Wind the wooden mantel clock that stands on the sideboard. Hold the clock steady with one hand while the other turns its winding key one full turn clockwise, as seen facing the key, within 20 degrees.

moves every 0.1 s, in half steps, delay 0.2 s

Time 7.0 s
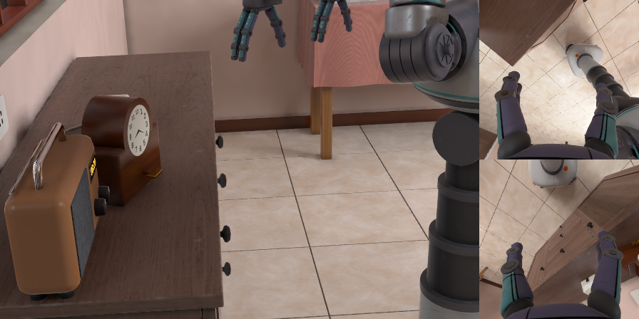C522 R542573579500600500433500426083t500450596i508549597m492549597e594518593 L507564516500600500567500574083t500550596i508451597m492451597e560510529

hold
R500506500 L500506500
R500520500e500518500 L500520500e500518500
R500534500e500536500 L500536500e500536500
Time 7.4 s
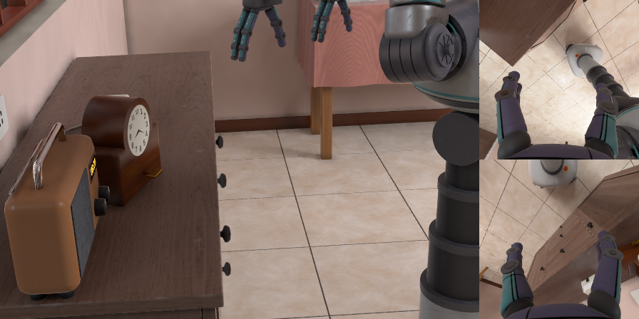C522 R542573579500600500433500426083t500450596i508549597m492549597e594518593 L507565516500600500567500574083t500550596i508451597m492451597e560510529

R502542500e500544500 L500542500e500546500
R500538500e502542500 L500538500e502544500
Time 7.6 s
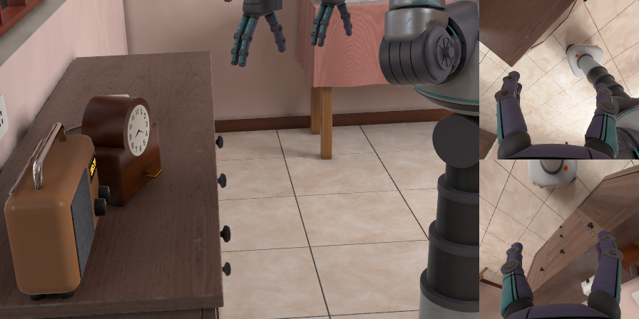C522 R542578579500600500433500426083t500450596i508549597m492549597e594521593 L507569516500600500567500574083t500550596i508451597m492451597e560514529

R500526500e502532500 L502526500e502532500
hold
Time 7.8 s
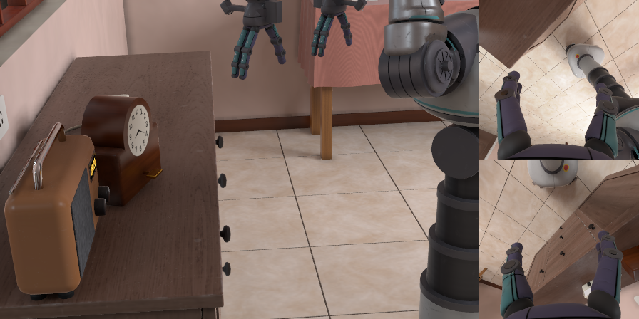C522 R542581579500600500433500426083t500450596i508549597m492549597e594524593 L507572516500600500567500574083t500550596i508451597m492451597e560516529

hold
hold
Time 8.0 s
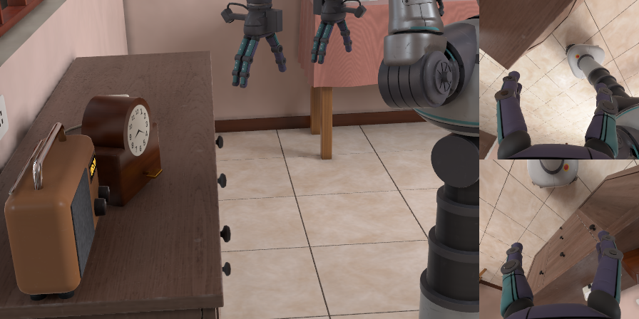C522 R542583579500600500433500426083t500450596i508549597m492549597e594528593 L507575516500600500567500574083t500550596i508451597m492451597e560520529

hold
hold
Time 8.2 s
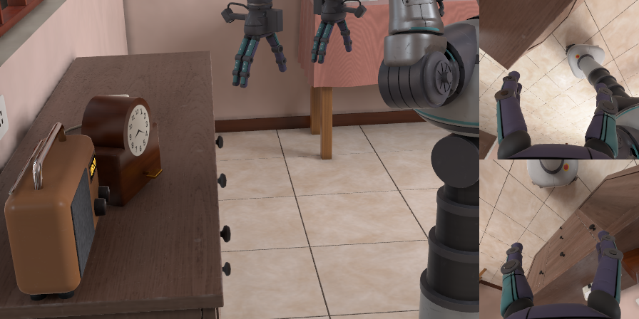C522 R542583579500600500433500426083t500450596i508549597m492549597e594528593 L507574516500600500567500574083t500550596i508451597m492451597e560520529

Lt500503499i500497499m500497499
Lt500510494i500490494m500490494
Lt500517488i500482488m500482488
Lt500519485i500480485m500480485
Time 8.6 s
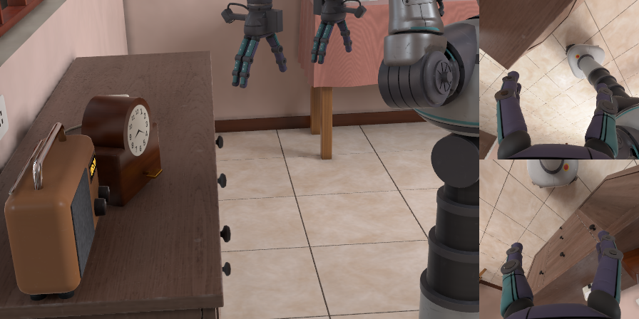C522 R542583579500600500433500426083t500450596i508549597m492549597e594528593 L507575516500600500567500574083t500554594i508447595m492447595e560520529

Lt500514488i500485488m500485488
hold
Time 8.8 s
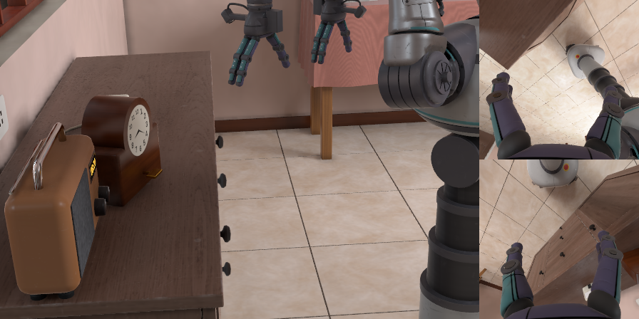C522 R542583579500600500433500426083t500450596i508549597m492549597e594528593 L507575516500600500567500574083t500562588i508438590m492438590e560520529

hold
hold
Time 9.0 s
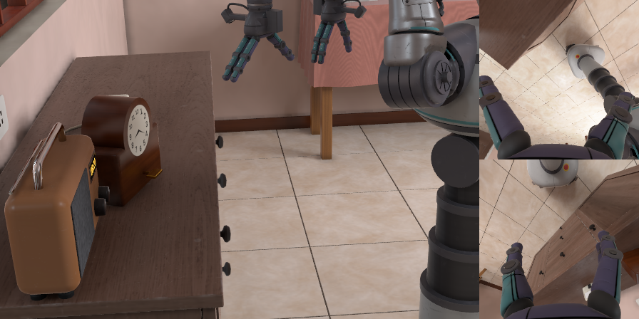C522 R542583579500600500433500426083t500450596i508549597m492549597e594528593 L507575516500600500567500574083t500572579i508428581m492428581e560520529

R496506500496504506500t500501500i500499500m500499500 L488502505500508504500t500499500i500500501m500500501
R488512503493508513500t500504500i500496500m500496500 L475504514502516506500t500496504i500504504m500504504
R474524506489512521500t500508500i500492500m500492500 L454506527503526510500t500493506i500507506m500507506
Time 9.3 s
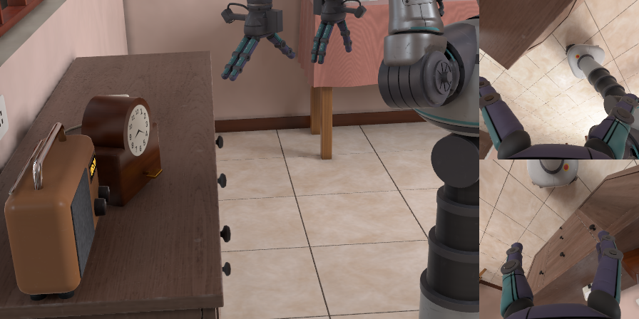C522 R542583579499600500433499426083t500450596i508549597m492549597e594528593 L507575516500600500567500574083t500573579i508427580m492427580e560520528

R462534506488514527500t500510500i500490500m500490500 L432510539505532514500t500492506i500509507m500509507
R458538507486516529500t500511500i500490500m500490500 L423512543505536514500i500505504m500505504
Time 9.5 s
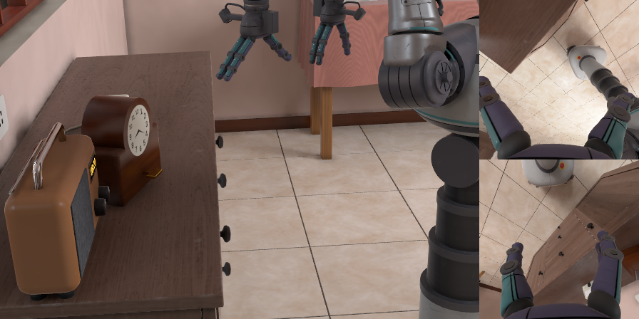C522 R541585579495600498431495428083t500452596i508547597m492547597e595528594 L505575517498600501571501570083t500570582i508429582m492429582e559520528

R458538507484516531500t500508500i500490500m500490500 L423512543505536514500i500504503m500504503
R458540507484516531500t500507500i500489500m500489500 L423512543505536516500t500505495i500504502m500504502
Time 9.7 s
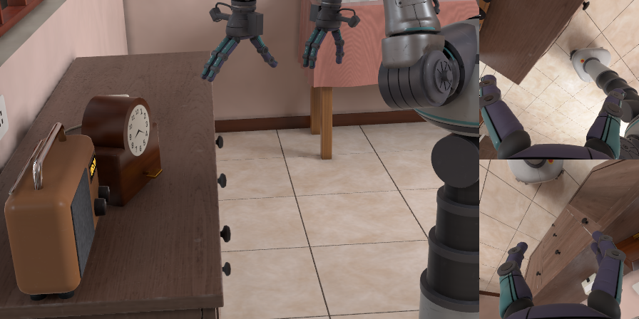C522 R535589580483598492428482433069t500460596i508539597m492539597e594529596 L495576522492600503581504559083t500560590i508435587m492435587e551521527

R460540509484516531500t500505500i500489500m500489500 L423512543505536516500t500512489i500503502m500503502
R458540507484516531500t500505500i500489500m500489500 L423512543505536516500t500508494i500501500m500501500
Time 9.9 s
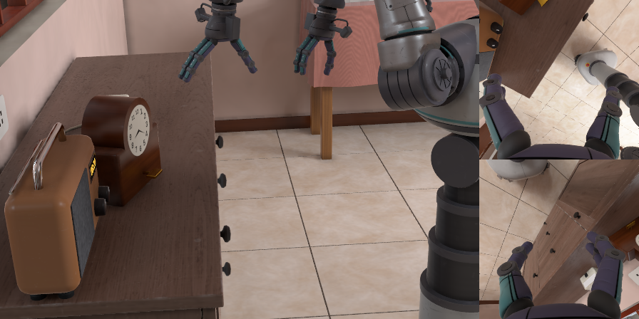C522 R531593581471595488427470439058t500465596i508534597m492534597e592531598 L487578527488599506587508548083t500561589i508437588m492437588e545522526

R458538507486516531500t500506500i500489500m500489500 L423512543505536516500t500492506i500503502m500503502
R458538507486516529500t500508500i500489500m500489500 L423512541505536516500t500500499i500501501m500501501
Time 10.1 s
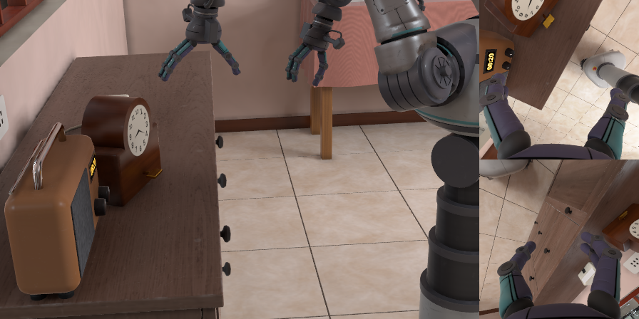C522 R526597581460590484427458446048t500468597i508527597m492527597e590533599 L478579531483598510593512536083t500568583i508439589m492439589e538525525

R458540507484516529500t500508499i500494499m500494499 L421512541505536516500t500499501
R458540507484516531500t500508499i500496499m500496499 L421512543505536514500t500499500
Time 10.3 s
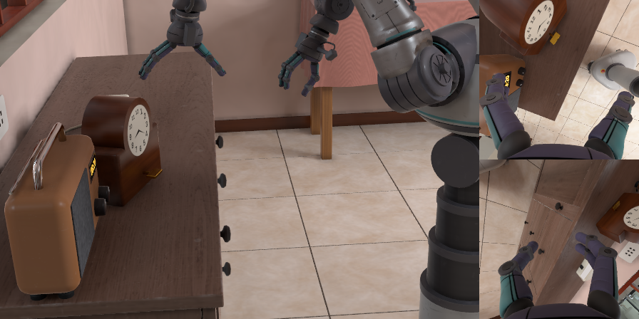C522 R523601582452586482429450451041t500470597i508522597m492522597e589534600 L472580535480597513595516527083t500568584i508440590m492440590e535526525

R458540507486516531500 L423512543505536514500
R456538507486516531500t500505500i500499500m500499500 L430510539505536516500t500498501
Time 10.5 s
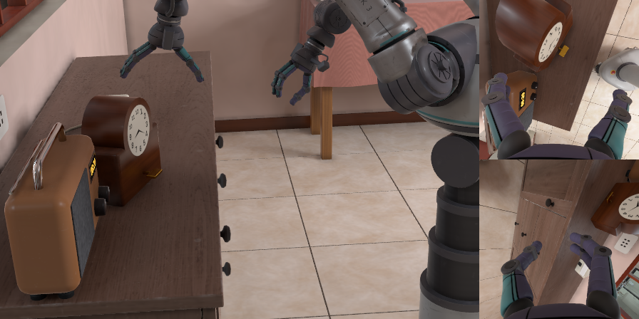C522 R517606582440578480433438460029t500476596i508516597m492516597e584539600 L461582540476595518597522511083t500567585i508440590m492440590e524534524

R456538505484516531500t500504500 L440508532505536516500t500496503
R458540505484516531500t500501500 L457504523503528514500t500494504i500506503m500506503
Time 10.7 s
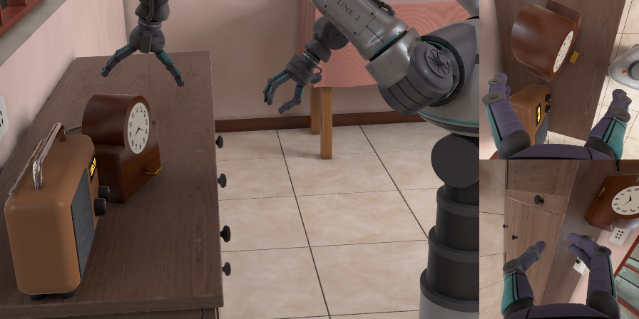C522 R513609583433571480437431466025t500479596i508516596m492516596e583541600 L455583543475594522597525501083t500564586i508440590m492440590e520538524

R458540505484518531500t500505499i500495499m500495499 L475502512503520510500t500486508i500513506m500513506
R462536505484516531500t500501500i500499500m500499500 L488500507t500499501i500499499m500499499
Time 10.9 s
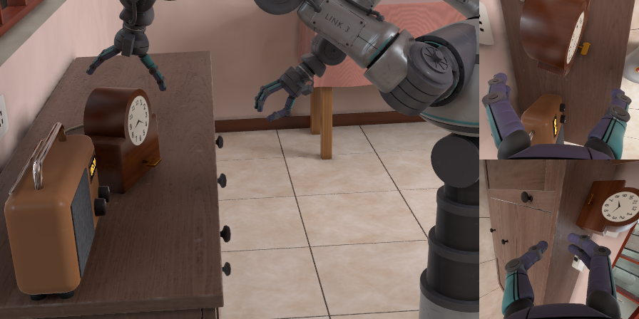C522 R509613584424562480443422474022t500482596i508515597m492515597e579546600 L449584547473593527595531489083t500563587i508440590m492440590e514545523

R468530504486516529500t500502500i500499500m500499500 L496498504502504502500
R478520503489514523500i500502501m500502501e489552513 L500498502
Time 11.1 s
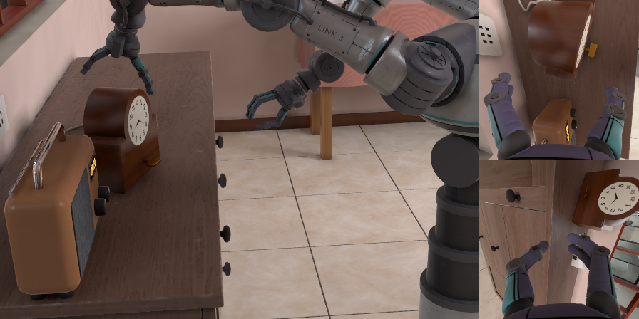C522 R504617584417552482451415482020t500483596i508514596m492514596e575553600 L446584548472591529592534482083t500557591i508445593m492445593e512550523

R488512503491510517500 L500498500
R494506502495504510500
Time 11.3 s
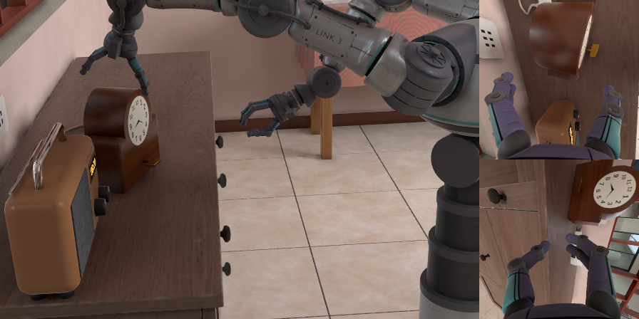C522 R500621585411542484459409490018t500484596i508513596m492513596e573560600 L445584549472591530592535481083t500558591i508443592m492443592e511551523

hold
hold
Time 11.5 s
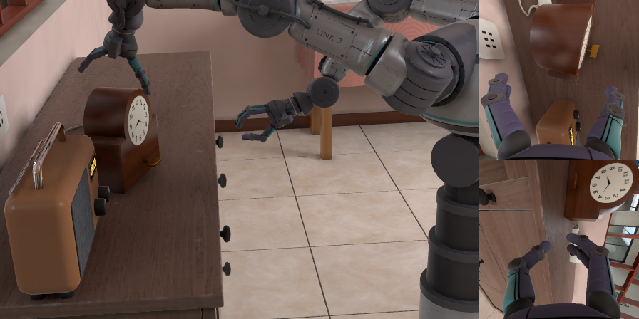C522 R499622585408536486465407494018t500485596i508514597m492514597e572564602 L445584549472591531592535481083t500560590i508441590m492441590e511551523

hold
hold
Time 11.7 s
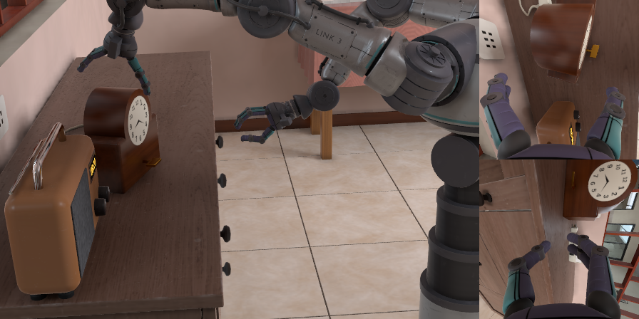C522 R498622585407534486466406495019t500485596i508515597m492515597e572565602 L445584549472591531592535481083t500560590i508440590m492440590e511551523

L501504510500500502500t500503499i500498499m500498499
L499512522500500504500t500503498i500497498m500497498
L496520536500498506500
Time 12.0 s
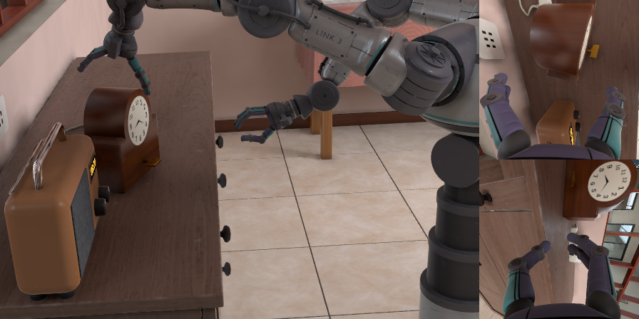C522 R498622585407534486466406495019t500485596i508515597m492515597e572565602 L445584549472591531592535481083t500560590i508440590m492440590e511551523

R500500500 L495526544502498506500
L493528549503498508500
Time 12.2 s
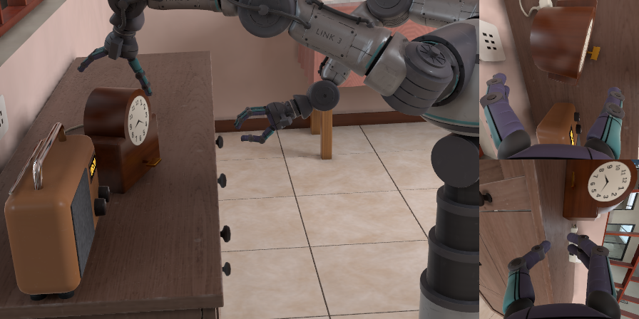C522 R498622585407534486466406495019t500485596i508515597m492515597e572565602 L445585551470590531591536481083t500562589i508439589m492439589e511552524

L493530547503498508500
L493536539503498508500
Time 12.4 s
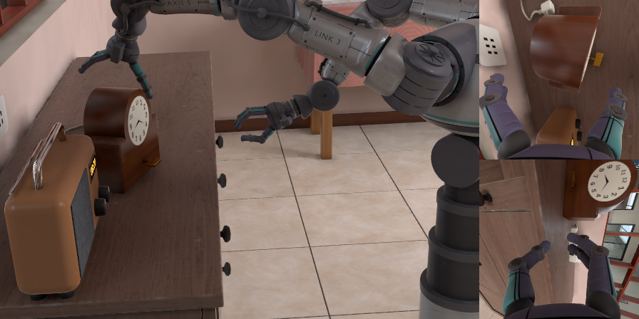C522 R498622585407534486466406495019t500485596i508515597m492515597e572565602 L444589557468589531590539482083t500563588i508438588m492438588e511555528

L490542529503498508500
L491534517502498506500
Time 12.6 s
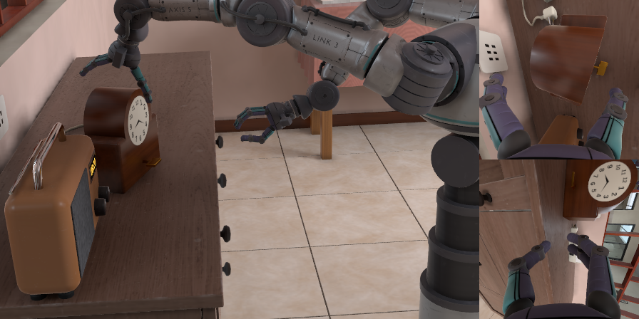C522 R498622585407534486466406495019t500485596i508515597m492515597e572565602 L443591561465588531589541483083t500563588i508438588m492438588e510557529

L495520508502498504500
L498508502
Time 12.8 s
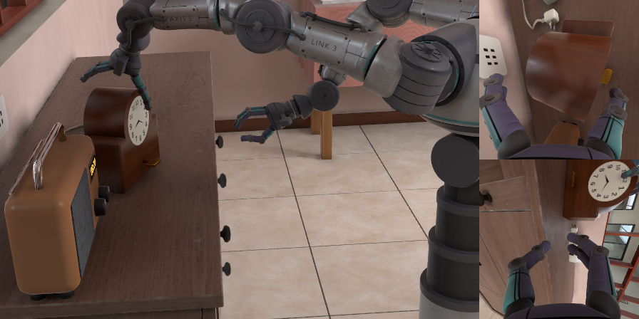C522 R498622585407534486466406495019t500485596i508515597m492515597e572565602 L442596564463587532588544484083t500563588i508438588m492438588e510561531

L498504500
hold
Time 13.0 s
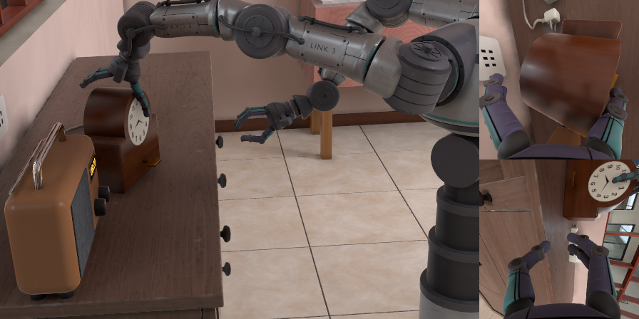C522 R498622585407534486466406495019t500485596i508515597m492515597e572565602 L441599565461586532588545485083t500563588i508438588m492438588e510562531

hold
hold
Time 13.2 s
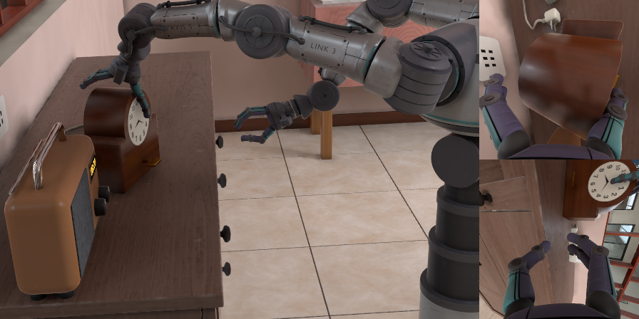C522 R498622585407534486466406495019t500485596i508515597m492515597e572565602 L441599565461586532588546485083t500563588i508438588m492438588e510562532

Li500503503m500503503
Li500505504m500505504
hold
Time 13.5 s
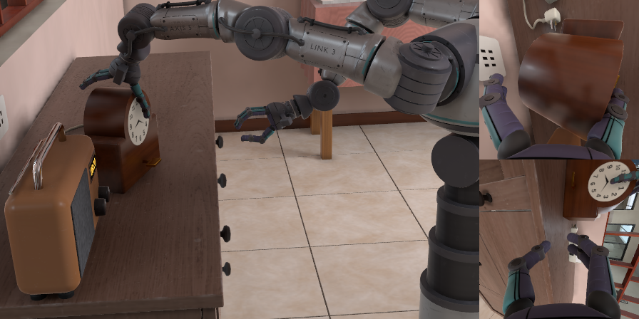C522 R498622585407534486466406495019t500485596i508515597m492515597e572565602 L441599565461586532588546485083t500563587i508438588m492438588e510563531

Li500506504m500506504
Li500507504m500507504
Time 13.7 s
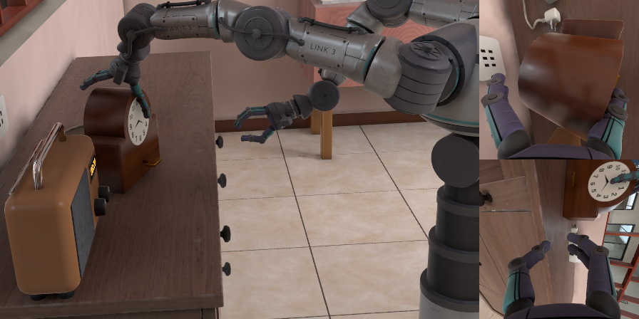C522 R498622585407534486466406495019t500485596i508515597m492515597e572565602 L441599565461586532588546485083t500563587i508440591m492440591e510563531

Li500507504m500507504
Li500507503m500507503
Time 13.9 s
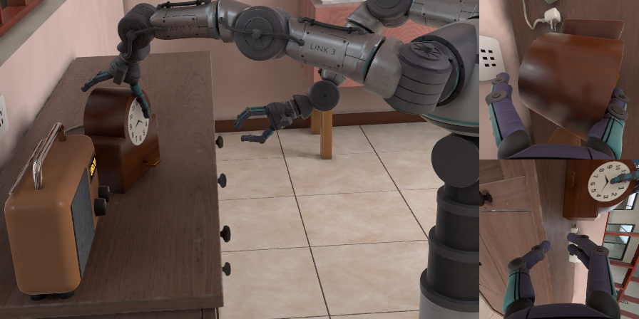C522 R498622585407534486466406495019t500485596i508515597m492515597e572565602 L441599565461586532588546485083t500563587i508443593m492443593e510563531

Li500507502m500507502
hold
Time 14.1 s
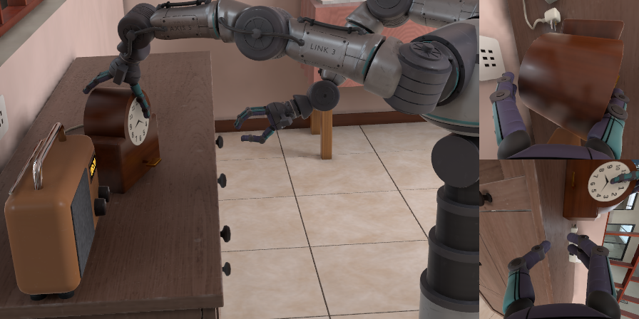C522 R498622585407534486466406495019t500485596i508515597m492515597e572565602 L441599565461586532588546485083t500563587i508447595m492447595e510563531

Li500504500m500504500
Li500506500m500501500
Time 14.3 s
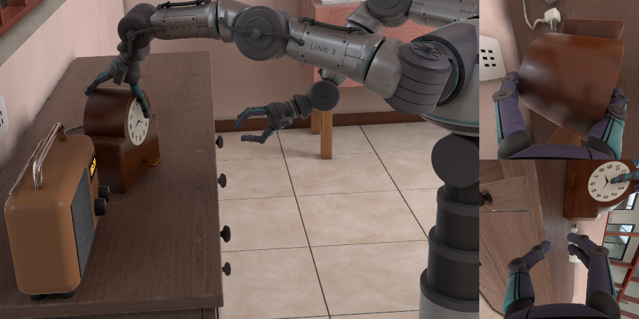C522 R498622585407534486466406495019t500485596i508515597m492515597e572565602 L441599565461586532588546485083t500563587i508452597m492452596e510563531

Lt500495504i500505502m500506502
Lt500493504i500505502m500507503
Lm500508503
Lt500497502i500508503m500509503
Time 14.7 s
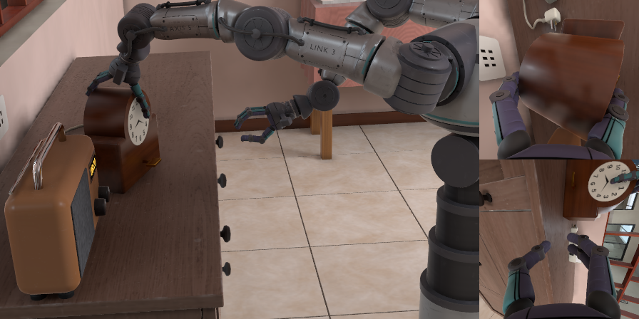C522 R498622585407534486466406495019t500485596i508515597m492515597e572565602 L441599565461586532588545485083t500562589i508454596m492453596e510563531

Li500510503m500511503
Lt500493504i500515501m500516501
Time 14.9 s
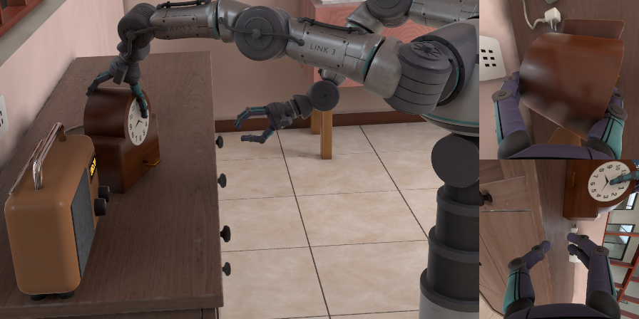C522 R498622585407534486466406495019t500485596i508515597m492515597e572565602 L441599565461586532588546485083t500559590i508455597m492454597e510563531

Lt500491505i500515501m500516501
Lt500490505i500515501m500516501
L502502500t500491504i500516501m500517501
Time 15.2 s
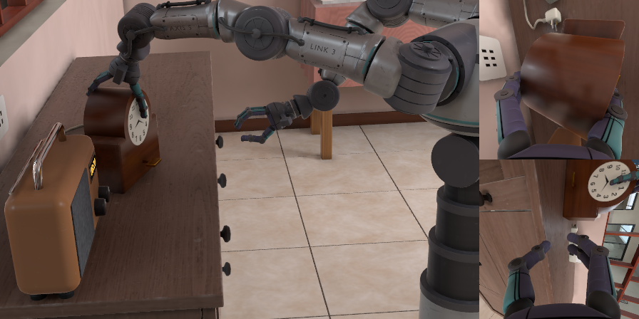C522 R498622585407534486466406495019t500485596i508515597m492515597e572565602 L441599565460586532588546485083t500558591i508456597m492455597e510563531

Lt500491504i500518502m500518502
Lt500491504i500519502m500520502
Lt500490504i500521501m500521502
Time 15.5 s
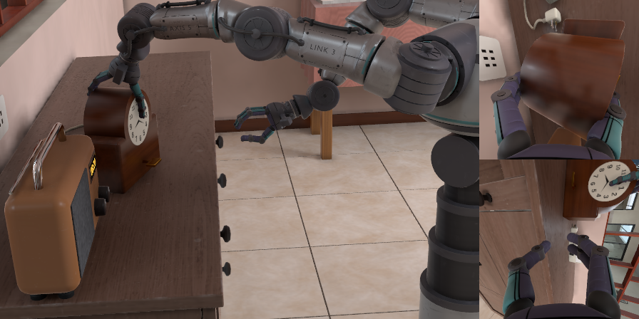C522 R498622585407534486466406495019t500485596i508515597m492515597e572565602 L441599565461586532588545485083t500555592i508457596m492456596e510563531

hold
Lt500489505i500523502m500523502
Lt500488505i500523501m500524501
Lt500487505i500524501m500525501
Lt500486505i500525501m500526501
Lt500485506i500527501m500527501
hold
Lt500483506i500529500m500529500
hold
Lt500482506i500530499m500531500
Lt500481506i500532499m500532499
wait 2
L506502504500496500500
L515502509500494500500
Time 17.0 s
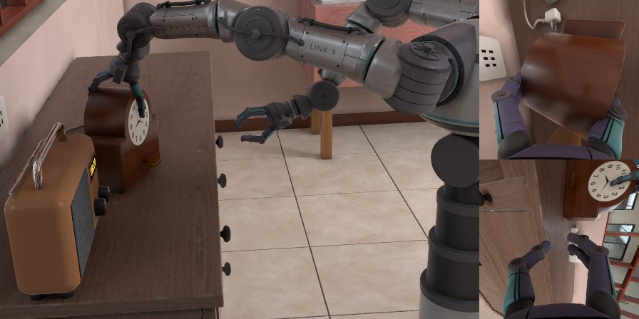C522 R498622585407534486466406495019t500485596i508515597m492515597e572565602 L441599565461586532588546485083t500555592i508459597m492458596e510563531

L529502516500490500500
L544502525500488500500
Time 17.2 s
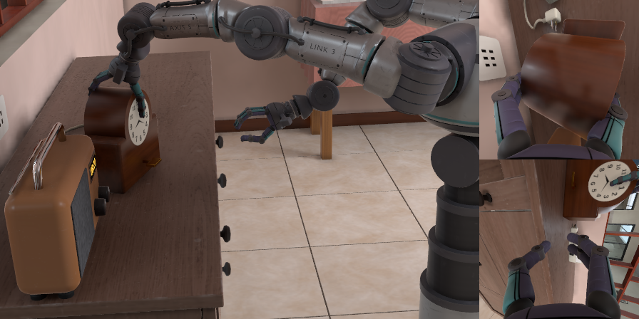C522 R498622585407534486466406495019t500485596i508515597m492515597e572565602 L441599565460586532588546486083t500555592i508459597m492458596e510562532

L552502527500486500500
L552502527500486500500
